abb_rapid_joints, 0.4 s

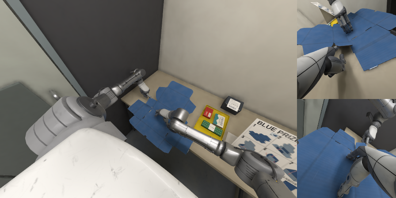R joints 52 11 -86 89 39 -42 18, 471 208 796, 1 3 -100, 18 98 3, 104, tips 9 -10 133, 25 113 135, 6 114 135, -11 113 131. L joints 24 43 -10 68 76 -88 -85, 573 483 793, -2 10 -99, -11 99 10, 0, tips 29 -91 94, 22 -162 95, 6 -44 70, -11 -41 63. Torso joints 812. Base. Head 39 50. Camera 113 50 1506, 50 41 -77, 63 -78 0
T_ROB_R: MoveAbsJ [51.6,10.7,-85.7,89.0,39.1,-41.9,18.1], vmax, fine, tool0;
T_ROB_R: g_MoveTo 103.7;
T_ROB_R: Set_thumb [8.7,-10.4,132.9];
T_ROB_R: Set_index [25.1,112.8,134.7];
T_ROB_R: Set_middle [6.1,114.0,134.8];
T_ROB_R: Set_ring [-11.3,113.4,131.3];
T_ROB_L: MoveAbsJ [24.3,43.3,-9.7,68.0,75.9,-88.3,-85.1], vmax, fine, tool0;
T_ROB_L: g_MoveTo 0.0;
T_ROB_L: Set_thumb [28.8,-90.7,94.1];
T_ROB_L: Set_index [21.7,-161.8,95.2];
T_ROB_L: Set_middle [5.5,-43.5,69.5];
T_ROB_L: Set_ring [-10.8,-40.7,63.3];
Set_torso [811.8];
Set_base [0.0,0.0,0.0];
Set_head [39.1,49.8];

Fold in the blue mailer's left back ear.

T_ROB_R: MoveAbsJ [51.5,10.3,-86.1,87.8,39.7,-41.8,17.8], vmax, fine, tool0;
T_ROB_R: g_MoveTo 92.7;
T_ROB_R: Set_thumb [9.6,-5.7,134.6];
T_ROB_R: Set_index [24.9,112.2,134.9];
T_ROB_R: Set_middle [5.3,113.0,135.8];
T_ROB_R: Set_ring [-11.4,113.0,131.4];
T_ROB_L: MoveAbsJ [25.1,43.8,-11.1,67.1,73.9,-87.6,-86.6], vmax, fine, tool0;
T_ROB_L: Set_thumb [28.3,-90.4,93.9];
T_ROB_L: Set_index [29.6,-158.8,100.2];
T_ROB_L: Set_middle [6.0,-43.2,69.5];
T_ROB_L: Set_ring [-11.0,-40.5,63.7];
Set_base [0.1,0.1,0.0];
